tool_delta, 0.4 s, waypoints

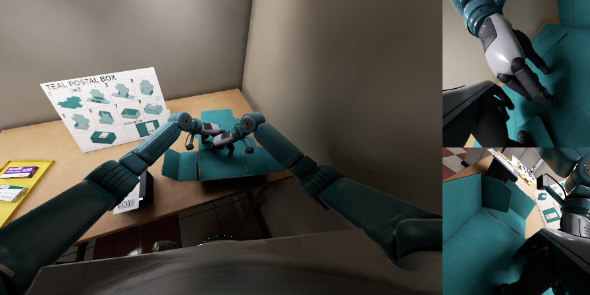R 4 559 378, 0 100 2, -99 -1 15, 33, tips 16 14 124, 15 80 125, 6 43 74. L -36 556 453, 5 98 21, -93 12 -35, 28, tips 17 -17 107, 16 -76 107, 6 -44 74. Base. Head -6 54. Camera 1416, 0 81 59, 100 0 0

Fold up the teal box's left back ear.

R505496522502501500499t502502500i501502502m500500500 L483538473499500501499t499500499i500501500m500500500 B500500500
